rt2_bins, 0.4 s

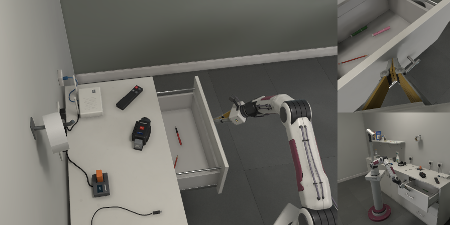R 655 -332 184, 65 23 -72, 33 -94 0, 0. Camera 88 844 1754, 38 -52 -76, -78 -63 4

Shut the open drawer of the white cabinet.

0 173 182 129 128 128 129 255
